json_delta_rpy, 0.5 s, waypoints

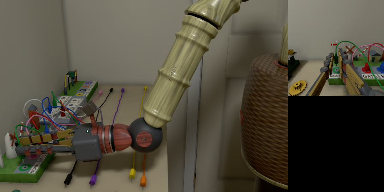R 727 390 82, 98 19 -11, 19 -98 1, 13. Base. Camera 342 902 433, 19 -91 -36, -98 -20 -1

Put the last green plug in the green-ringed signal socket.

{"arm": {"position": {"x": -1.5, "y": 0.2, "z": -10.0}, "grip": 0.00}, "base": {"forward": 0.2, "left": 0.0, "turn_left": 0.0}}
